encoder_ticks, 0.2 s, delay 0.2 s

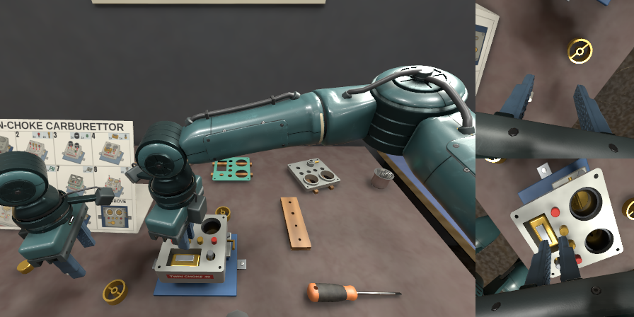R joints 101 -2 -100 94 101 -78 17, 355 99 146, 0 1 -100, 97 -23 0, 12. L joints 97 77 -105 128 86 -82 -26, 341 307 106, 0 0 -100, -97 -23 0, 54. Torso joints 376. Base. Head 0 37. Camera 116 0 518, 80 0 -60, 0 -100 0
3202,2025,906,3115,3194,1159,2241,12,3147,2923,852,3504,3027,1113,1753,54,376,0,0,2048,2047,2469

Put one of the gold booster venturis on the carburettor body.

3218,2054,885,3013,3233,1151,2506,54,3147,2923,852,3503,3027,1114,1753,54,376,0,0,2048,2047,2469
